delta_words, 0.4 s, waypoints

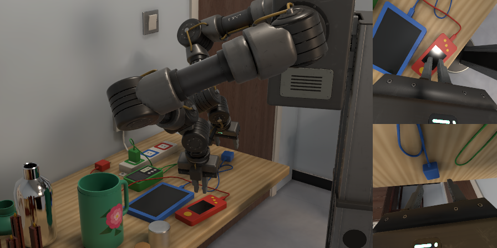R 147 747 1715, 21 82 53, -93 0 38, 60. L 41 726 1340, 8 95 31, 97 0 -25, 14. Base. Camera 811, 0 36 93, 100 0 0

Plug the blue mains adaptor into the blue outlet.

R right 3 down 12 near 1 tipaway 0 L right 0 B500500500
